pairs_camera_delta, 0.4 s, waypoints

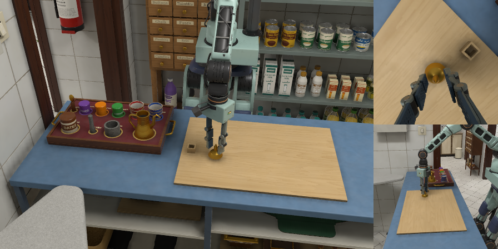R 98 69 1358, 0 82 58, -75 -38 54, 36. Base. Camera 904, 0 -82 -58

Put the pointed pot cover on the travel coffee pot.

position x=+0 y=+0 z=+0 rotation rx=-0.1 ry=+0.0 rz=+0.0 grip=-36 | base forward=+0 left=+0 turn_left=+0.0
